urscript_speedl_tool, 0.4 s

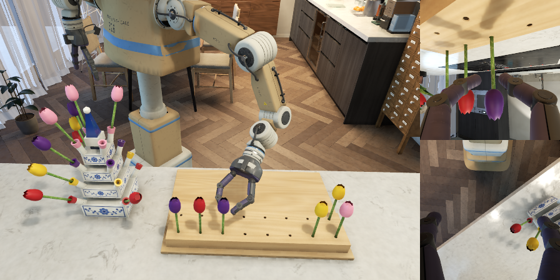R -441 374 962, 0 100 0, 73 0 -69, 126, tips 0 -74 146, 0 74 147. L 47 589 529, -47 50 -73, 84 0 -54, 23, tips 0 20 146, 0 -20 146. Base. Camera 714, 0 57 82, 100 0 0

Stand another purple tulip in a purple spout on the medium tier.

speedl(in_tool([-0.001, 0.000, 0.000, 0.00, 0.00, 0.00]), a=5) # right
rq_move(0) # right
set_thumb([0.000, 0.000, 0.000]) # right
set_index([0.000, 0.000, 0.000]) # right
speedl(in_tool([-0.004, 0.008, 0.069, 0.00, 0.00, 0.00]), a=5) # left
rq_move(209) # left
set_thumb([0.000, 0.000, 0.000]) # left
set_index([0.000, 0.000, 0.000]) # left
set_base([0.000, 0.000, 0.000])
